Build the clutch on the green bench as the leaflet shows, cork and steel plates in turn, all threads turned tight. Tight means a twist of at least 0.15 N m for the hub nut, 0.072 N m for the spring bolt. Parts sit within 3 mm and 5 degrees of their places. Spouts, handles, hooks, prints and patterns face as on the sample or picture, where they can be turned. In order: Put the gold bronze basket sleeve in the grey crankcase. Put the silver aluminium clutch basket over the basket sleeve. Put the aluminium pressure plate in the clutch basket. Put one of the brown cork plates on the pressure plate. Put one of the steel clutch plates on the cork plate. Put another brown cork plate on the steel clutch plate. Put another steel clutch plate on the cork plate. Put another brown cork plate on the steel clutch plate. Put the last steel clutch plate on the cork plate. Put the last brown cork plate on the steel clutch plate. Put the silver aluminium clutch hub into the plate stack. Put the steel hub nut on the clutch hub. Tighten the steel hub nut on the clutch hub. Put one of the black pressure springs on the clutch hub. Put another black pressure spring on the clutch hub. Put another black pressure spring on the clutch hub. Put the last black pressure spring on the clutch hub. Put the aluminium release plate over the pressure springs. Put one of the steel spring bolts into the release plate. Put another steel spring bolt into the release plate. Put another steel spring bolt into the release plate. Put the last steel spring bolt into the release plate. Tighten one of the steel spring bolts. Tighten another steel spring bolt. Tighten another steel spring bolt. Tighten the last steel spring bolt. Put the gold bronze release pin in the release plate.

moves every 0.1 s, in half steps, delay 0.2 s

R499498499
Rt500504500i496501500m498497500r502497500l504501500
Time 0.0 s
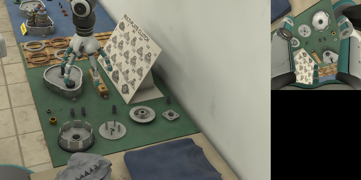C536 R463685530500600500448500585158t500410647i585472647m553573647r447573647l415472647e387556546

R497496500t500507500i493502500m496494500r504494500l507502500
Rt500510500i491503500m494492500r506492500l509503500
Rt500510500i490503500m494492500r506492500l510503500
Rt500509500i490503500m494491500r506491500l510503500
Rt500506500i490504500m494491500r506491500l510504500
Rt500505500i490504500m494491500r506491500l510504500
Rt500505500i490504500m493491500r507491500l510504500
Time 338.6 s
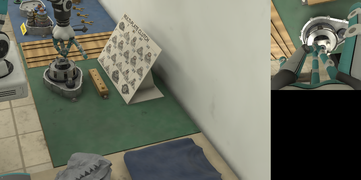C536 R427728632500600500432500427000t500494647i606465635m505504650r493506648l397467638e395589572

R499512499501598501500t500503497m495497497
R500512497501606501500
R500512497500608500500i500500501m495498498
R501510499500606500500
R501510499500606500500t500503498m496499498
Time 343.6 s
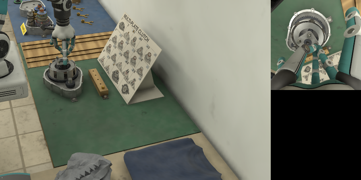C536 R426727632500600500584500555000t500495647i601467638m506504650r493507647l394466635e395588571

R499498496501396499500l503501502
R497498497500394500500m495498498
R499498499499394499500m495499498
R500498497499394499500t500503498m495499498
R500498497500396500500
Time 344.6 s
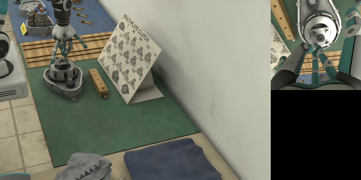C536 R427727632500600500424500565000t500493646i601468638m505503650r493506647l398467638e395588572

R499498496500394500500m496501498
R497500497500394500500t500503498m496501498
R499500499500396500500m496501498
R500498497501404499500t500502498m496501498
R500498497501418499500m496501498
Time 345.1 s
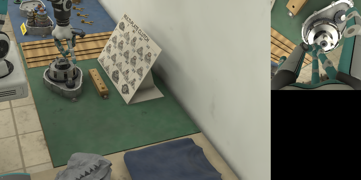C536 R426727632500600500407500464000t500493646i601468638m505503650r493506647l398467638e395588571

R500498497500448500500m496501498
R499498499500478500500m496502498
Rm497502498r504499498
hold
Rr503498498
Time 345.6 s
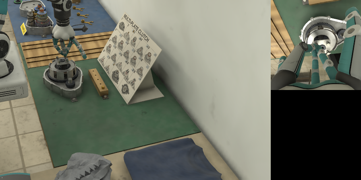C536 R426727632500600500436500423000t500492645i601468638m506503650r493506647l398467638e395588571

R500506497
R500516497500502500500t500502500
R500514497500522500500t500497502i507498495m498502501r500502501l494498496
R499508499500550500500t500495502i512496491m498502502r503499502l489496491
R499508499500576500500t500498501r504497502
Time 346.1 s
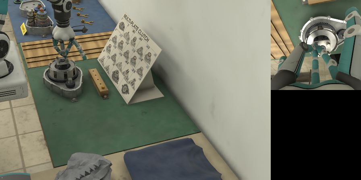C536 R427729631500600500434500425000t500493645i601467638m506505649r493506646l398467638e395589572

R499508499500596500500m499504500
R499508499501604501500t500501500r502500498
R501510499501606501500
R503508497500608500500t500501500
R500506497500608500500t500501500m497503500
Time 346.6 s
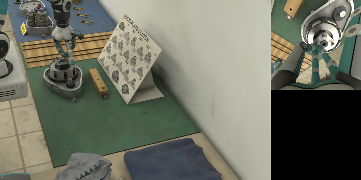C536 R426729632500600501400500493001t500491646i613464629m507504649r494505649l388463629e395589573

R500506497500606500500t500501501m497501500
R500506497500606500500t500502501
R500506497500606500500
R499506496501608501500t500503497i499500501m493495495r505494496l501501501
R497508497501608501500i498500502l503501503
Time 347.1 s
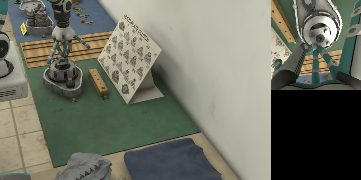C536 R427729632501600500439500579001t500493647i613464629m507507649r494507648l388463629e395589573

R499508499500606503500
R499506496499606501500i498501502m494495496l504501503
R500506494500608500500
R499506496500606500500t500503499i498501501m494496497l503501502
R497506494501606501500
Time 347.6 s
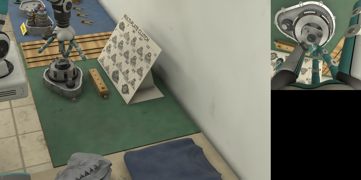C536 R427729632501600500531500595000t500493645i611464631m506505648r494506647l391464633e396589573

R497506494500608503500
R497506494500608503500i498500502
R496506496500606500500
R496506496500606500500
R496506496501606501500
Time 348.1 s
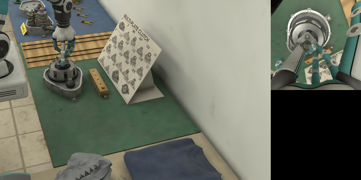C536 R427729632500600501596500527000t500494645i609465633m507505648r494506647l393465634e396589573

R497506497500608503500i501500499m493495496r505495496
R497506497499608501500
R496506499500606500500
R496506499501606501500i499500500
R497506497501608501500
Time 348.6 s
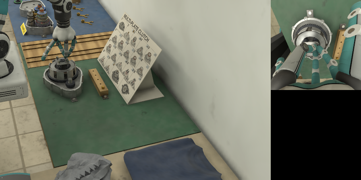C536 R427729632500600500576500435000t500494645i608465634m506505648r494506647l393465634e396589573

R496506499500608500500
R496506499500600500500
R496506499501586501500
R499506499501564501500
R499506499500532500500
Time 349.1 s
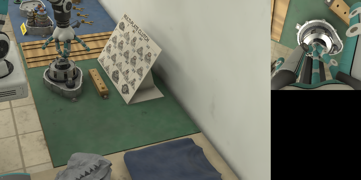C536 R427729631500600500493500400000t500494645i606465634m507505648r495507647l393465634e395589573

R497506500500510500500
hold
hold
R499496499
R499486499500496500500
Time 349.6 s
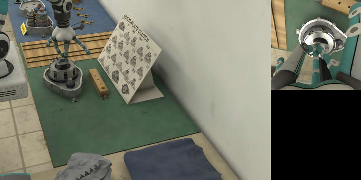C536 R427729631500600500472500404000t500494645i606465634m507505648r495506647l393465634e396589573

R499488499500470500500l500500501
R499494499500442500500t500504498i500501501m494494496r505495497l501501501
R500498497501418501500t500505497i499501501m493494495r506494496l502501502
R500498497500402500500t500506497i498501502m492493495
R500498497501396499500t500507496m491493494r507493494l502501501
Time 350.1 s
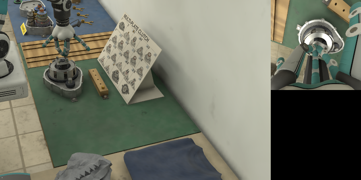C536 R426728632500600500501500400000t500494645i607465634m506504648r494505647l393465634e395588572

R499498499500394500500i498500502m491492494l502501501
R499498496500394500500t500503498i494502504m493495496r505496496l506502504
R500498497500394500500t500501500i494502504m495497498r504498498
R500498497500396500500t500500499i497501502r503498498
R499498499500396500500t500501499i499500501l501500501
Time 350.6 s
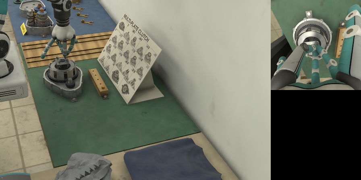C536 R426728632500600500583500444000t500494645i602467638m506504648r494505647l398467637e395588572

R499498499500394500500i501500500m495497497
R499498499500394500500l499499499
R500498497500394500500i501500499
R500500497500394500500i502499498l499500499
R500498497501396499500
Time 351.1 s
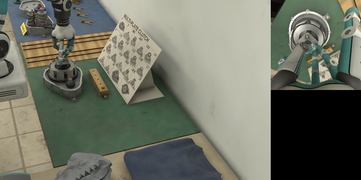C536 R426727632500600500593500537000t500493645i601467639m506504648r494505647l400467639e395588572

R499498499501396499500i500500499
R497498497500394500500
R497500497499394499500i499500501
R500498497499394499500
R500498497500394500500
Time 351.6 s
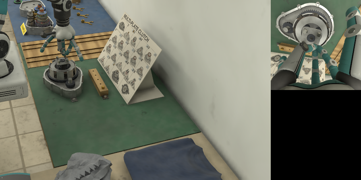C536 R426727632500600500521500598000t500493645i601467638m506504648r494505647l399467638e395588572

R500498497500396500500
R500498497500396500500
R499498499500394500500
R499498499500394500500
R500498497501394499500m496497497
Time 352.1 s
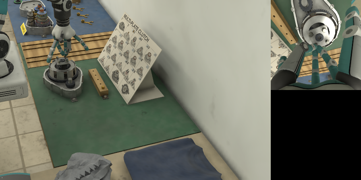C536 R427727632500600500431500572000t500493645i601467638m506504648r494505647l399467638e395588572

R500498497501396499500
R499498496500396500500m496497498
R497498497500394500500
R499498499500394500500
R500498497501404499500
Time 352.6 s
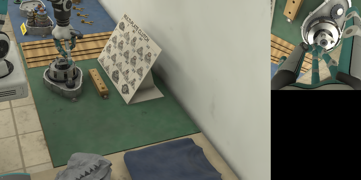C536 R426727632500600500401500483000t500493645i601467638m507504648r494505647l399467638e395588572

R500500497501420499500
R500498497500448500500
R499498499500478500500
hold
hold
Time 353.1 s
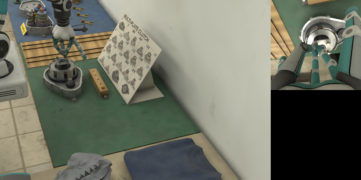C536 R427727632500600500436500424000t500493645i601467638m507504649r494505647l399467638e395588572

R500508497
R500516497500504500500
R500514497500530500500
R499512499500560500500
R499510499500584500500m496499498r503498498
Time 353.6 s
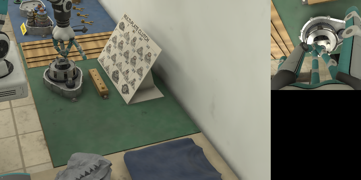C536 R427729631500600500433500426000t500492646i601467638m506503648r493505647l399467638e395589572

R499510499500598500500
R499510499501606501500m496500499
R499508499501606501500t500502499
R500508497501606501500
R500508497500608500500m496501500
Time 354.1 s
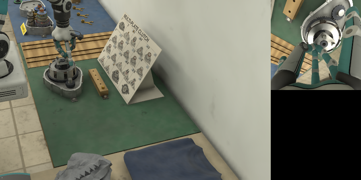C536 R426729632500600500400500499000t500492646i601467638m507501647r494504646l399467638e395589573

R500508497500608500500t500502499
R499508499500606500500t500503498m495500498r504497498
R500508497501606501500t500515490m489491491r510489491
R500508497501608501500t500524482i498501501m483483483r516482483l502500502
R500506497500608500500t500527479i496502502m480480480r518480480l505501503
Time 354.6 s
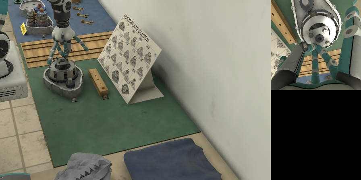C536 R426729632500600500443500582000t500492646i601467638m507502647r494504646l399467638e395589573

R499506496499608501500i495502503l507502504
R499506496500606503500i493502504l507502504
R499506496501606501500i493502504l506502504
R497506494500608500500i494502503l505502503
R497506494499608501500i495502502l504502502
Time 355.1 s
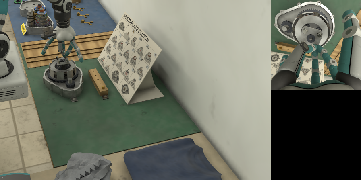C536 R427729632500600501536499593000t500494645i595469642m507501647r495503646l405469642e396589573

R497506494499606501500m480480479
R496506496500606500500l502501501
R496506496501608501500
R496508496501608501500
R497508497500608503500
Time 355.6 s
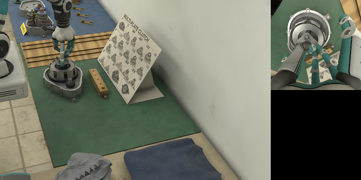C536 R427729632501600501598499522000t500494645i589471645m507501647r495504646l410471645e395589573

R496508499500606503500
R496508499501606501500
R496508499500608500500
R496508499501608501500
R496508499501606501500
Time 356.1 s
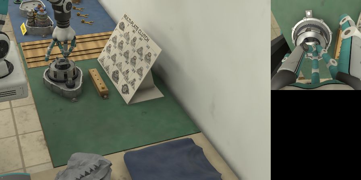C536 R427729631501600501573500431000t500494645i589471645m507501647r495504646l411471645e396589573

R497508500501606501500
R497508500501598501500
R497508500501584501500
R497506500500554500500
R497506500500524500500
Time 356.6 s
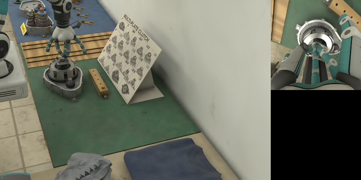C536 R427729631501600500489501401000t500494645i589471645m507501647r495504646l411471645e396589573

hold
hold
R499496499
R499488499501494501500
R500488500501470501500
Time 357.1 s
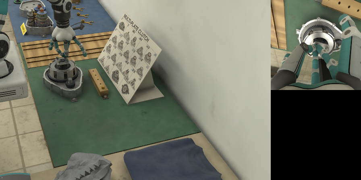C536 R427729631501600500472500404000t500494645i589471645m507501647r495504646l411471645e395589573

R500492500500442500500
R499498499500418500500
R497498497500402500500
R499498496500396500500
R500498497500394500500
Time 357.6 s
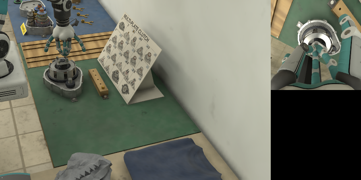C536 R426728632500600500519500402000t500495644i589471645m507502647r495504646l411471645e395588572

R500498497500394500500t500523481i499500501m480481480r516481481l502500500
R500498497500394500500t500517486i495502502m484485485r513485486l506502502
R500498497500396500500t500511491i493502503m487490490r510490491l507502503
R500500497500396500500t500505496i493502503m491496495r506495495l507502503
R499500499500394500500t500499500i493502502m495501499r502500499l507502502
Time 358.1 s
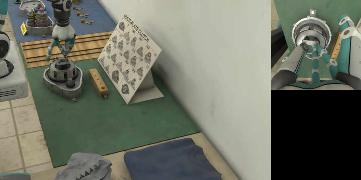C536 R427728632500600500592500461000t500495644i587472646m507502647r495504646l414472646e395588572

R499498499500394500500t500498500i504499499m496502499r502501499l495498498
R499498499500394500500i512496495l487496495
R500498497500394500500i516495493r503500499l484495493
R500498497500394500500t500504498i514496493m494498497r505497497l486496493
R500498497500396500500t500514491i509497495m487489490r511489490l491497495
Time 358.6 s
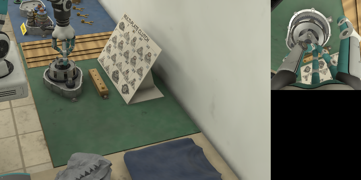C536 R426728632500600500589500547000t500492644i586472647m507504648r494506646l414472647e395588572

R499498499500396500500t500523482i502499499m482482481r516481482l497499498
R499498499500394500500t500520485i494502503m484483483r514483484l506502503
R497498497500394500500t500512491m487489489r511489490
R499500496500394500500t500506496i493502504m491494494r507494494l507502504
R500498497501394499500t500499500i493502503m495499498r504499498l507502503
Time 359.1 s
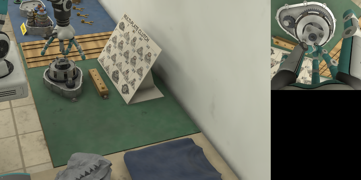C536 R427728632500600500501500600000t500496642i595469642m506503647r495505645l405469642e395588572

R500498497501394499500t500495502i493502503m497503500r501502500l507502503
R500498497500396500500i500500499l499500500
R499498499500396500500i507498497l493498497
R499498499500394500500t500504498i511496494m494497497r505496497l489496494
R499498499501394499500t500516490i509497495m488488490r511488490
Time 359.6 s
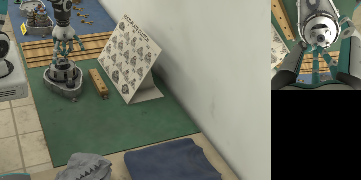C536 R427728632500600500418500557002t500491644i588471645m507505648r494507646l411471645e395588572

R500498497501394499500t500525481i503499498m483481481r516481481l497499498
R499498496499394499500t500522483i496502503l505502502
R499498496499396499500t500514489i493502504m487487487r512487488l507502504
R499500499500406500500t500507495i493502504m491492493r508492493l507502504
R500498497500418500500t500501499i493502503m494497497r505497497l507502503
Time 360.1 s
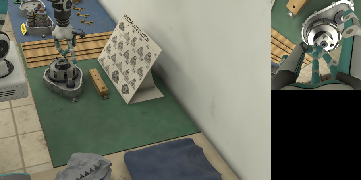C536 R426728632500600500407500463000t500497641i596469642m506504646r495505645l405469642e395588572

R500498497500446500500t500495502i493502503m498503500r501502500l507502503
Rt500495502i497501501m498503501r501502501l502501501
Rt500496502i505499498l494498498
R499498499501500499500t500505497i511497495m494496496r505496496l489497495
Rt500517489i510497495m488487488r511487488l491497495
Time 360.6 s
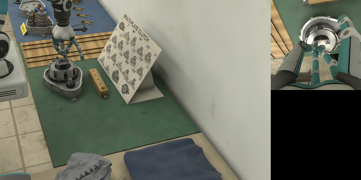C536 R426728632500600500436500423002t500492643i587472646m507507648r493508646l413472646e395588572

Rt500525481i503499498m483481480r516481480l497499498
Rt500517487i495501503m487486485r513486486l505502502
Rt500510493i493502504m490491491r509491491l507502504
R500500497t500503498i493502503m493495496r506495496l507502503
R500506497t500497502i493502503m497500500r502500500l507502503
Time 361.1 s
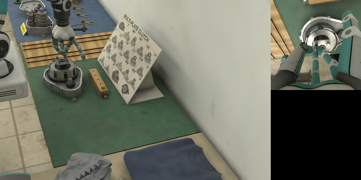C536 R426728632501600500436501423000t500498640i595469642m506505646r494506644l405469642e395588572

R500516497501502501500t500493504m499502502r500503502l506502503
R500514497501524501500t500494503i503499499l497499499
R500506497500552500500i508497496l491497496
R499504499500580500500t500499500i513496493m496497498r503497498l487496493
R499504499500596500500t500500501i513496493m495496497r504496498l487496493
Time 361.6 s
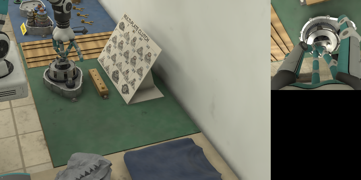C536 R427730632500600501427501431003t500494642i588471646m507508649r493509647l412471646e396589573

R499504499500604500500i511497493m494495497r504495498l490497493
R499502499500606503500t500500502i507498495m494495497r503495498l493498495
R500504497500606503500i506498495m493494497r504495498l494498495
R500504497500608500500t500501501
R500504497500608500500m493494496r504495497
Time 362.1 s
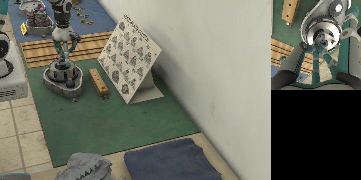C536 R426730632500600501401500514000t500495643i602467639m508507649r495507647l398467639e396589573

R500506497500606500500l495498496
R500506497500606500500r504495497
R499506496501606501500m492494496r504494497
R499506496501606501500m492495496r504495497
R499506496499606501500i503499498m492493496r505494497
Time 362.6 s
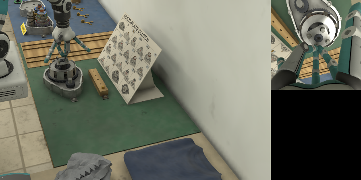C536 R427730632501600501456500590000t500496643i607465635m508506649r495507647l392465633e396589573

R499506496499606501500
R499506496501608501500
R497506494501608501500
R497506494499606501500t500501500i499500501
R497506494499606501500
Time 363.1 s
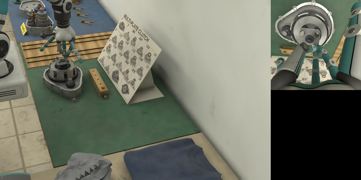C536 R427729632501600501550499587000t500496643i609465633m507505650r494506648l391464633e396589573

R497506494499606501500
R497506494501606501500i501500499
R496506496501606501500
R496506496500606500500
R496506496499608501500
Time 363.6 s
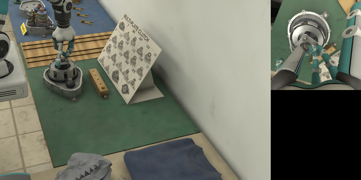C536 R427729632500600501600499507000t500496644i608465634m507505650r494506648l391464633e396589573

R494506497500608503500
R494506497501606501500
R494506497500606500500
R496506499500606500500
R496506499501606501500
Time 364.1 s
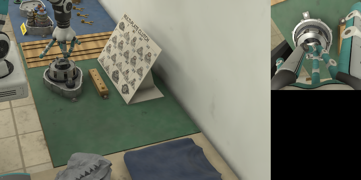C536 R427730632500600501562500421000t500496644i607465634m507505650r495507648l391464633e396589573

R496506499501600501500
R496506499501586501500
R497506500500560500500
R497506500500530500500
hold
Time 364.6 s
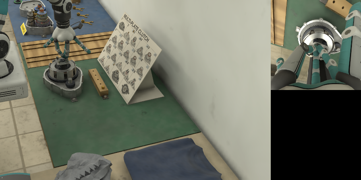C536 R427730631500600501480501402000t500496644i607465634m507505650r495507648l391464633e396589573

hold
R497496500
R497488500500494500500
R497488500500470500500i502499498m492495495r504494496
R499494499500442500500t500502499m492495495
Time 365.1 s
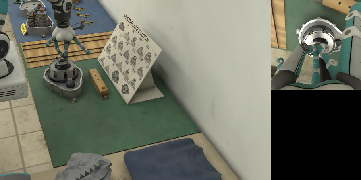C536 R427729631500600500473500404000t500495644i607465634m507504650r495506648l391464633e395589573

R500498497500416500500t500503498m492494494r506494495
R500498497500402500500t500504498i502500498r506493495l501500500
R500498497500396500500t500505497i502500499m491493494r507493494l501501501
R500498497500396500500t500506497m490492494r507492494l501501501
R500498497500396500500t500501499i497501502m493496496r505495496l506502505
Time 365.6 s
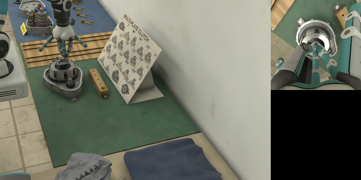C536 R426728632500600500539500408000t500495644i606466635m507504649r495506647l392465633e395589572

R499498496500394500500t500499501i497501502m494497497r503497498
R499498496500394500500l504501503
R499498499500394500500i497500502m494498497l501500500
R499498499500396500500i497500502
R499498499500396500500l501500500
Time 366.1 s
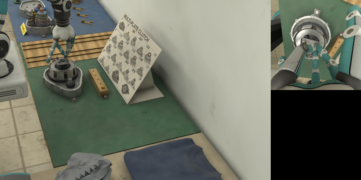C536 R426728631500600500598500481000t500494645i604467637m507504649r494506648l397466638e395588572

R500498497500394500500i499501500l501501501
R500498497500394500500
R500500497500394500500
R499500499500396500500
R499498499500396500500
